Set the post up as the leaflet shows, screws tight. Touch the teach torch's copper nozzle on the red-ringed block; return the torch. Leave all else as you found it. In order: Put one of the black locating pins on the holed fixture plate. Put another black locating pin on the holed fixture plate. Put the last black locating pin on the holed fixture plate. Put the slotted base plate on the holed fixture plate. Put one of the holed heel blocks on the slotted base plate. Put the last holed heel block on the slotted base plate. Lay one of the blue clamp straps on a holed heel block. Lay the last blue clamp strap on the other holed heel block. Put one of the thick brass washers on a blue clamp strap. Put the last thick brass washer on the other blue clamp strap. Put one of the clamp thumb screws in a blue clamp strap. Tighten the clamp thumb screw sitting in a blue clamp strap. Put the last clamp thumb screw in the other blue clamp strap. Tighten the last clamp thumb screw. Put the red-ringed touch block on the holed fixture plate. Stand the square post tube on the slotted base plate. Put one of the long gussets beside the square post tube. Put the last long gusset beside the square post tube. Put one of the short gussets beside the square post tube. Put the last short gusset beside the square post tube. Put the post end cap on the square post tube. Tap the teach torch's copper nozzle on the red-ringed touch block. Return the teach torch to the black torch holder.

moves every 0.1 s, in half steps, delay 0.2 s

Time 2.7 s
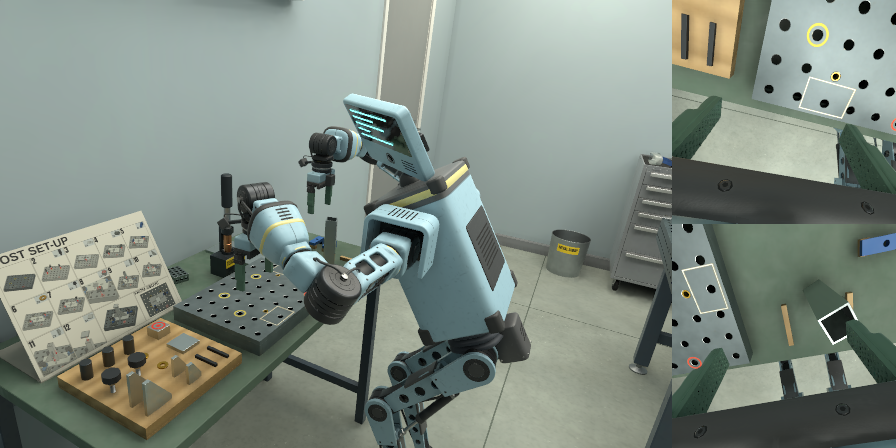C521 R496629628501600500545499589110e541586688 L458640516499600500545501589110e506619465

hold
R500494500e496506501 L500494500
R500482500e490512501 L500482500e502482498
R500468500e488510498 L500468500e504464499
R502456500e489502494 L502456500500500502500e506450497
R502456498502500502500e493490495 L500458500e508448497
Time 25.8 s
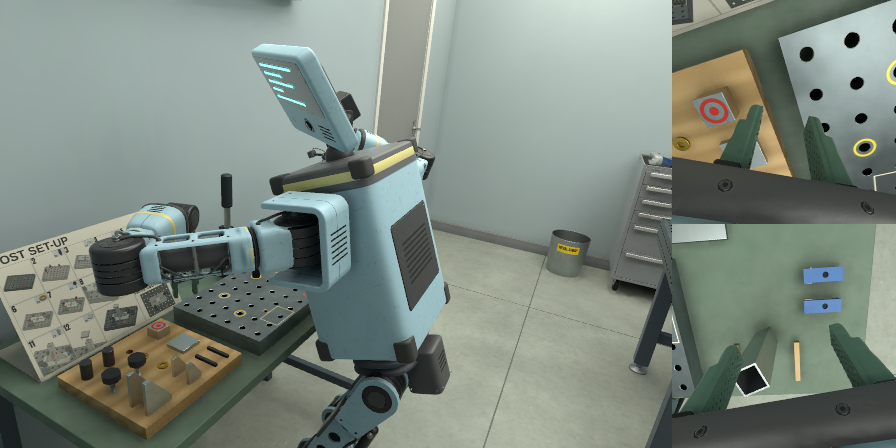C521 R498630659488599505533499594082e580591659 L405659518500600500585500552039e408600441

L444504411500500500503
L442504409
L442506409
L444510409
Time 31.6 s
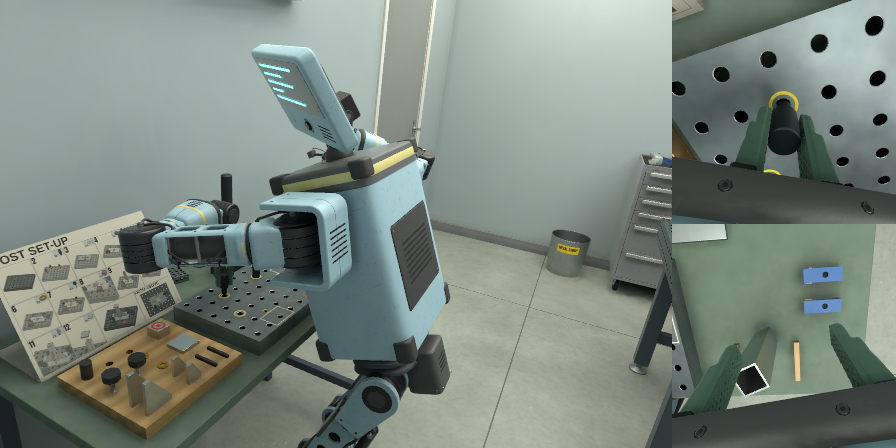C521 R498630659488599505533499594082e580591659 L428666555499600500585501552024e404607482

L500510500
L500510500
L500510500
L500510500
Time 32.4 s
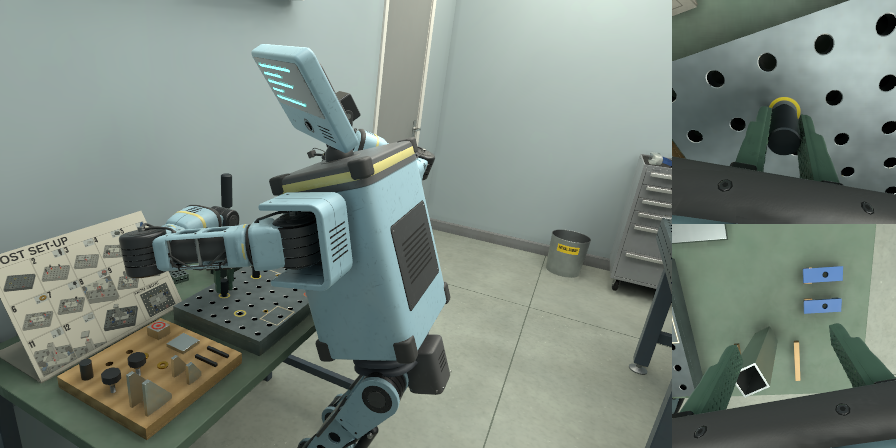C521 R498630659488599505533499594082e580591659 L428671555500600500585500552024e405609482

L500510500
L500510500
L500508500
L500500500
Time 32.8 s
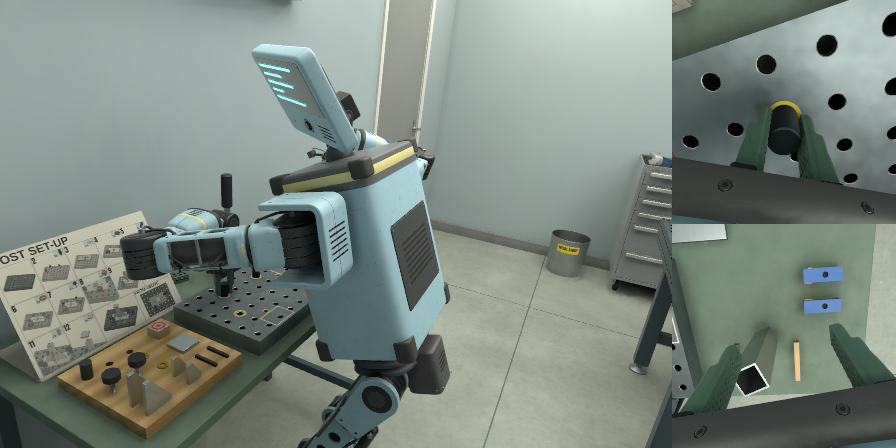C521 R499630659488599505533499594082e580591659 L428673555499600500585501552024e405610482

hold
hold
hold
hold
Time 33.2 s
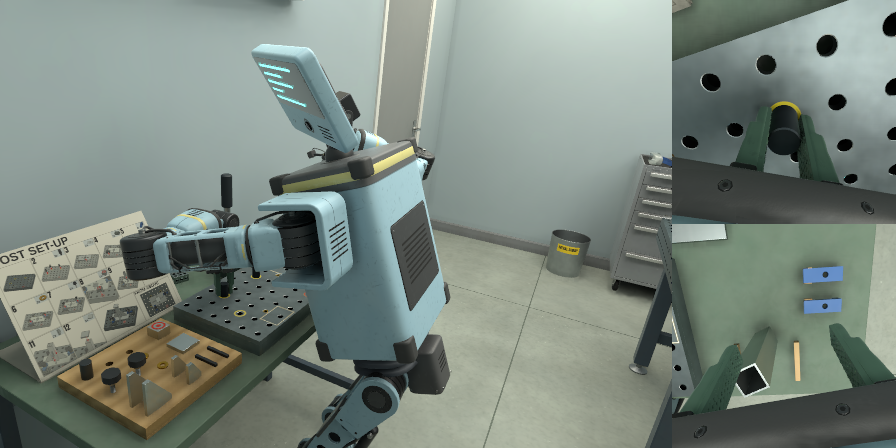C521 R499630659488599505533499594082e580591659 L428673555499600500585501552024e405611482

hold
L500500500500500500512
hold
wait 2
L500498500
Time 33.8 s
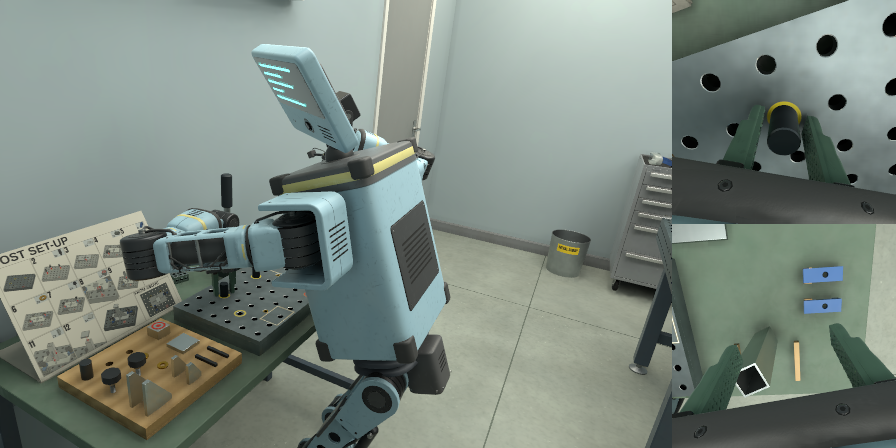C521 R498630659488599505533499594082e580591659 L428673555499600500585501552036e405611482

L498478498
L497452495
L487432480
L473426460
L459446436
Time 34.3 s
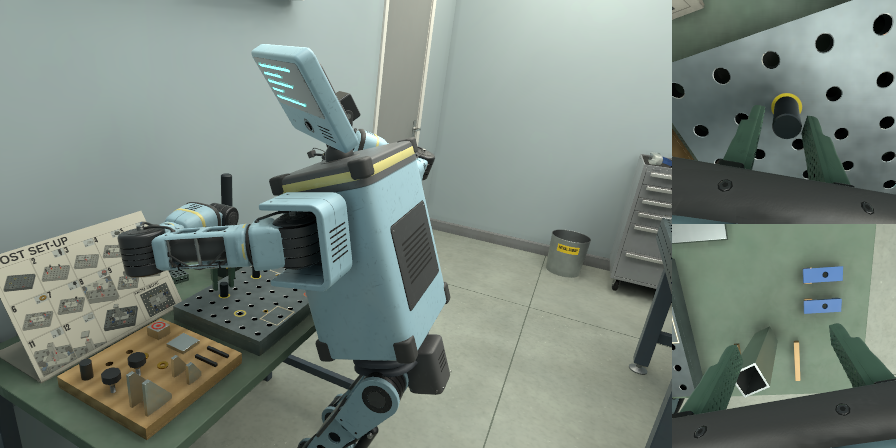C521 R499630659488599505533499594082e580591659 L427664553499600500585501552036e404606480

L449478418498500500500
L444498411e504486402
L444504409498500500503e512488399
L444506411e520492402
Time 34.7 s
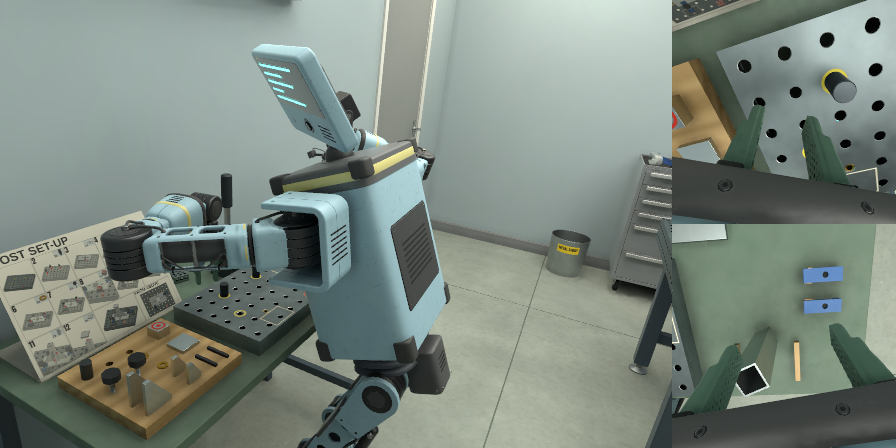C521 R498630659488599505533499594082e580591659 L417657536499600500585501552036e403601461

L442506411
L444508409
L442506409
L442504411
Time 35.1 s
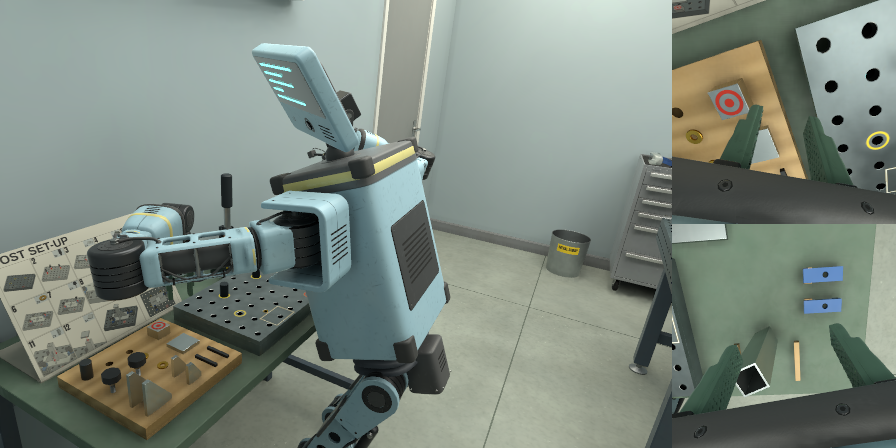C521 R498630659488599505533499594082e580591659 L405658516500600499585501552039e409600440

L444506411
L444506411
L442506409
L444504411
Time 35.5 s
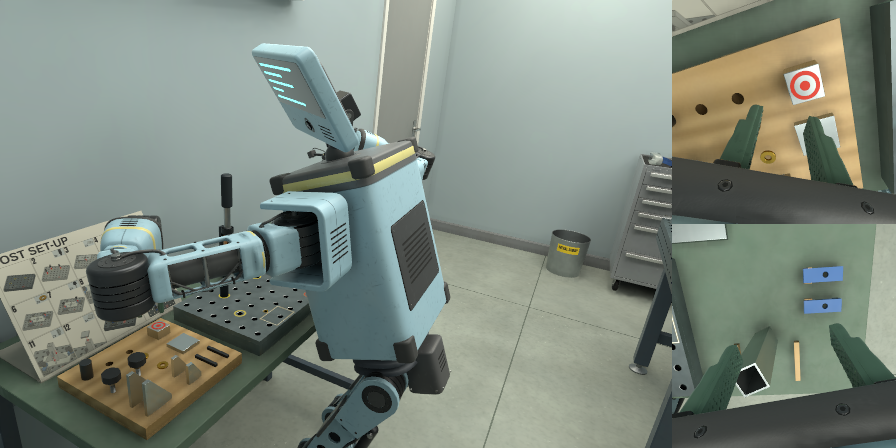C521 R499630659488599505533499594082e580591659 L391659493500600499585501552039e418599424

L444506411500500500503
L444510411
L444512411e524490473
L455522429
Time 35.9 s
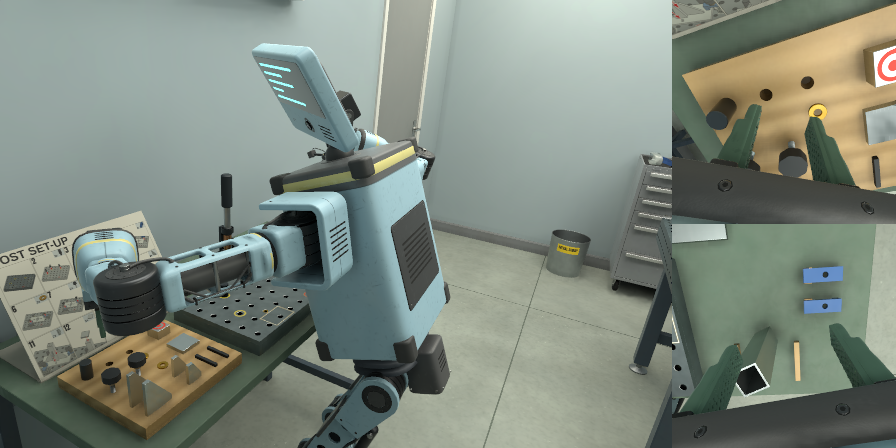C521 R499630659488599505533499594082e580591659 L380661475500600500585500552042e425598414

L468532451
L484526473
hold
hold
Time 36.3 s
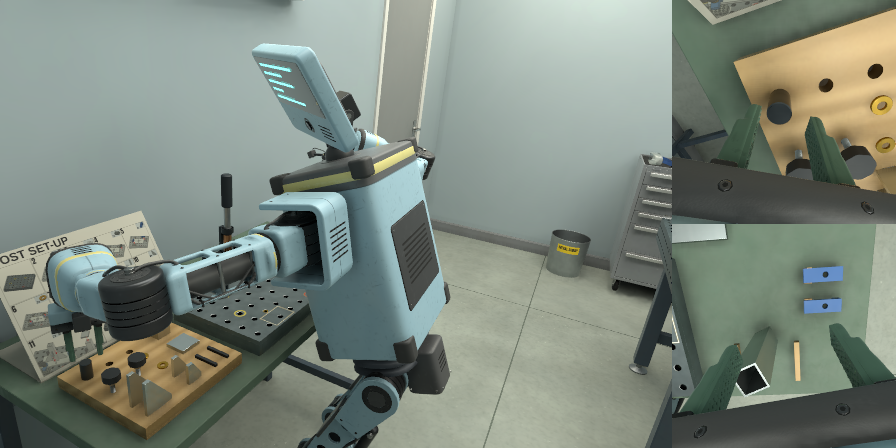C521 R498630659488599505533499594082e580591659 L373666464500600500585500552042e428598412

hold
L500508502
L500518502
L500532500
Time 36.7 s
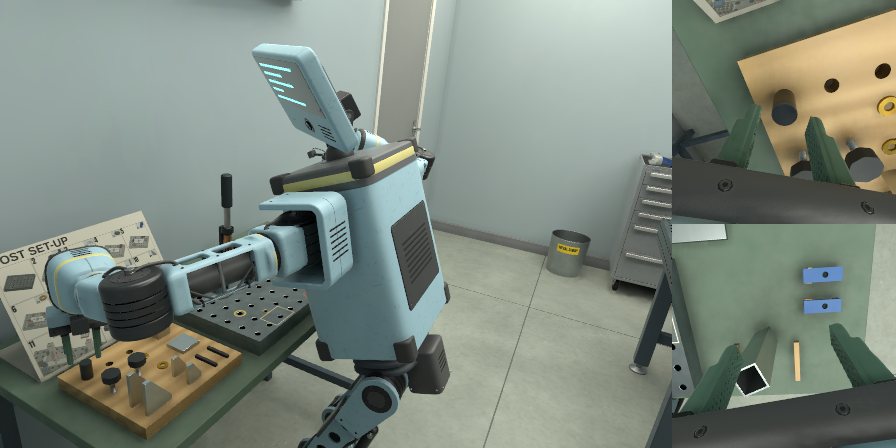C521 R499630659488599505533499594082e580591659 L373667464500600500585500552042e428598412

L500540500
L500538500
L500530500
L500516500
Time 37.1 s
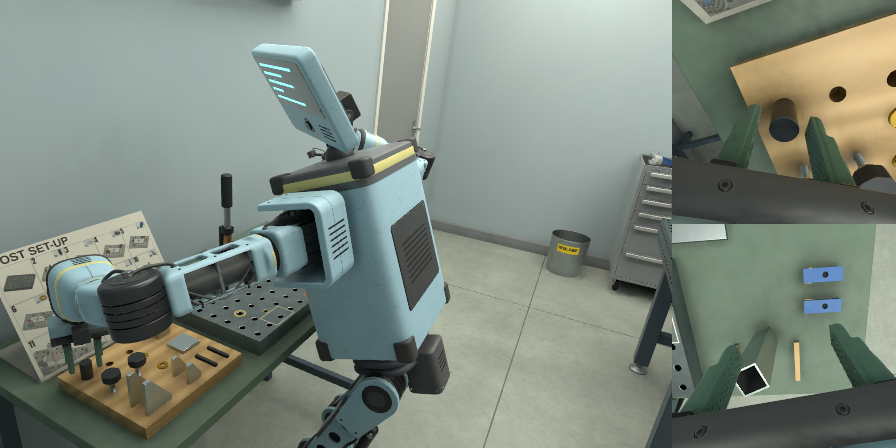C521 R498630659488599505533499594082e580591659 L373675464500600499585500552042e427600413

hold
hold
L500500500500498500460
L500500500500498500460
L500500500500500500464
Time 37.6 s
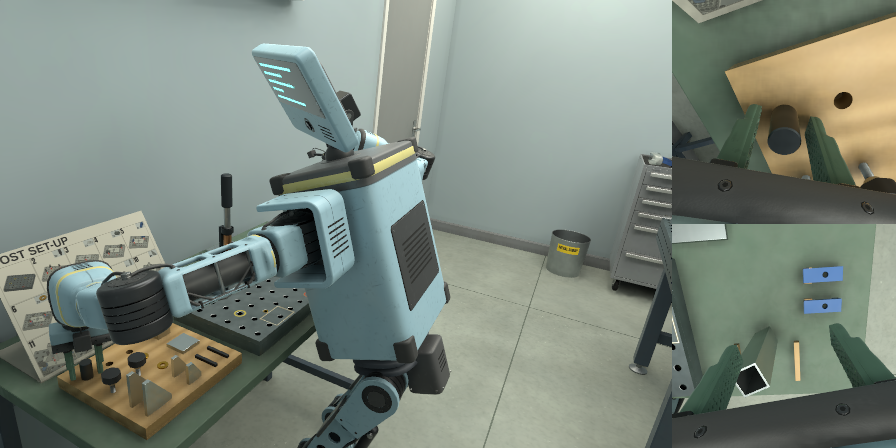C521 R498630659488599505533499594082e580591659 L373676464500600499585501552036e427600414

hold
hold
hold
L500490500
L500482500
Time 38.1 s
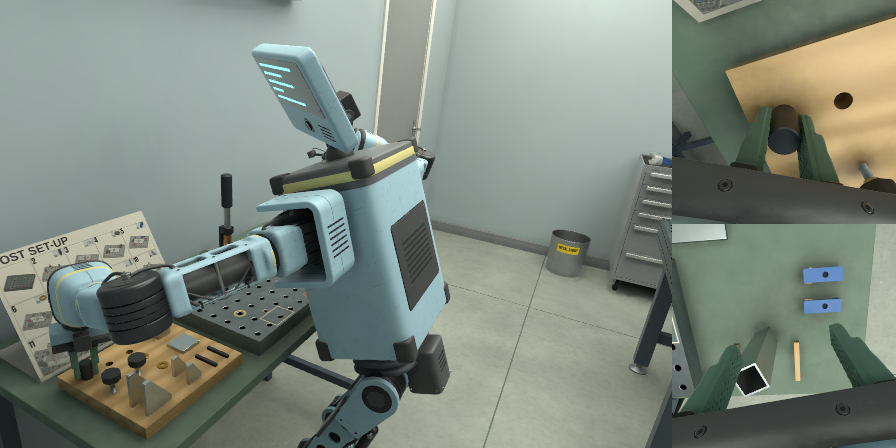C521 R498630659488599505533499594082e580591659 L373676464500600499585501552024e427600414

L500474500
L500470500
L500466500
L502468502
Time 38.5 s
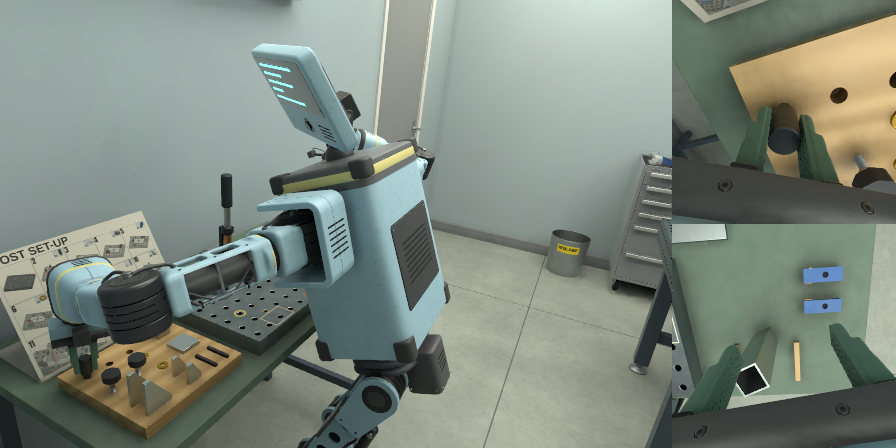C521 R498630659488599505533499594082e580591659 L373671464500600499585501552024e427599413

L518474517
L536478533
L554484550
L566490562
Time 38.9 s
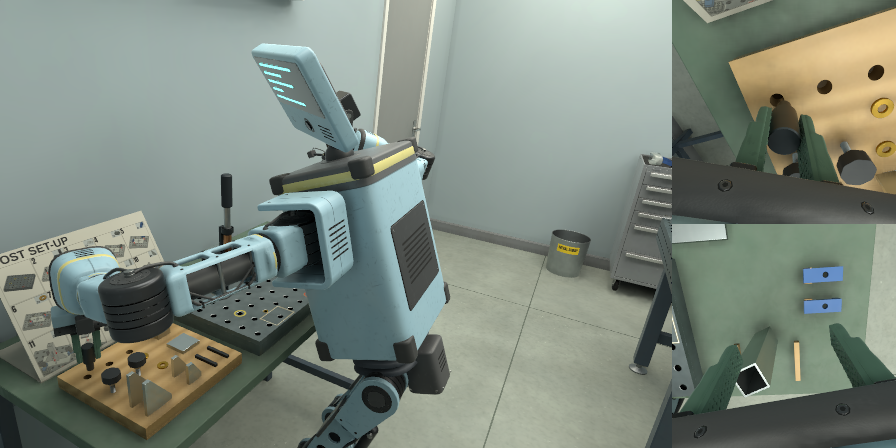C521 R498630659488599505533499594082e580591659 L377666467500600499585501553024e428598412

L571494567e488496510
L573494567
L573494567
L573494567
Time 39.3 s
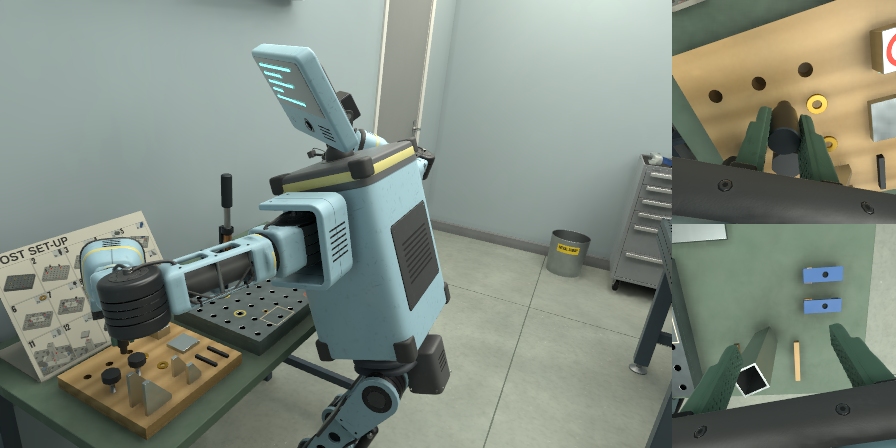C521 R498630659488599505533499594082e580591659 L394664484499600499585501553024e426598414

L573494567
L573494569
L571494569e462506553
L571494567e461506561
